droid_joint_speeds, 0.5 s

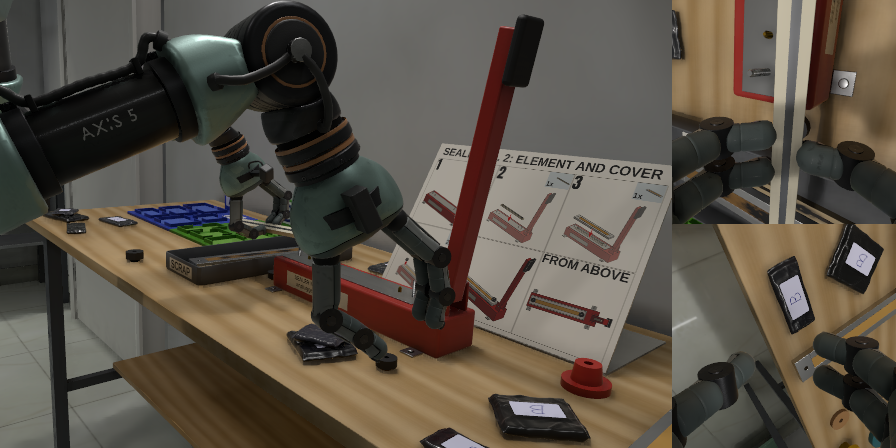R joints -15 11 129 5 -85 6, 427 -276 148, 47 -5 -88, 88 2 47, 36, tips 0 -27 146, 12 26 147, -12 26 147. L joints -7 16 112 10 -77 24, 485 313 102, 46 5 -89, -84 -31 -45, 11, tips 0 16 128, 12 -12 130, -12 -12 130. Torso joints 821. Base. Camera 194 -683 324, 38 90 -19, 92 -38 4

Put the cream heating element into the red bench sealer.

[-0.01, 0.00, 0.01, 0.00, 0.00, 0.00, 0.71, 0.000, 0.000, 0.000, 0.000, 0.000, 0.000, 0.000, 0.000, 0.000, 0.75, -0.64, -0.69, -0.46, -0.63, -0.18, 1.00, 0.000, 0.000, 0.000, 0.000, 0.000, 0.000, 0.000, 0.000, 0.000, 0.000, 0.000, 0.000, 0.000]
